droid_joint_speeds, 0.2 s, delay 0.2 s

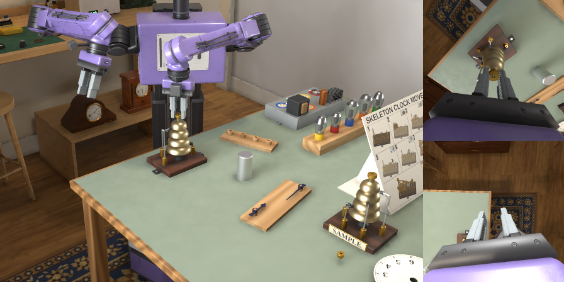R joints 141 62 59 112 52 118 48, 495 -338 259, 29 -29 -91, -72 -70 0, 34. L joints 115 1 73 68 87 103 -170, 521 -55 186, 0 0 -100, 32 95 0, 22. Torso joints 734. Base. Camera 2053 -203 917, -87 15 -47, 15 99 3

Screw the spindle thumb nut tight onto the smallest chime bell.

[0.00, 0.00, 0.00, 0.00, 0.00, 0.00, 0.00, 0.64, 0.00, 0.00, 0.00, 0.00, 0.00, -0.01, 0.00, 0.65, 0.000, 0.000, 0.000, 0.00]
